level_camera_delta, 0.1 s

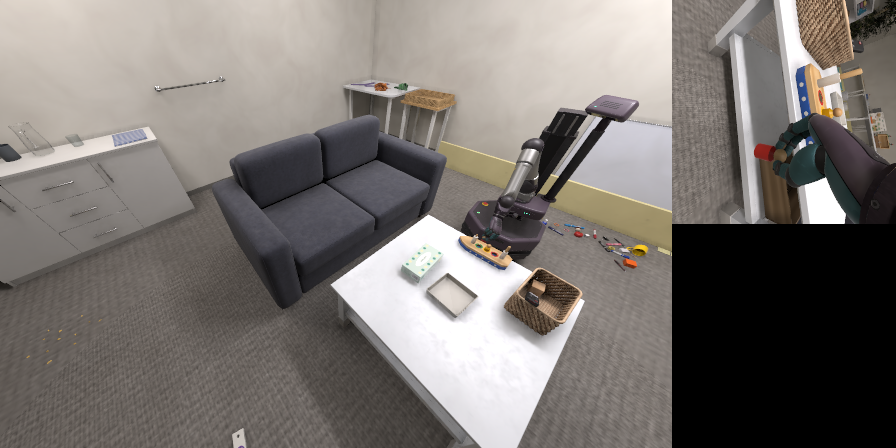R 892 1023 975, -40 91 11, -15 5 -99, 14, tips 15 33 124, 23 62 125, 6 60 125, -10 43 56, -22 42 51. Base. Camera 1475, -2 67 74, 100 3 0

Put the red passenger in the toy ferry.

R494442460503518501487t500513496i499494498m501492497r500500500l501500500 B500500500
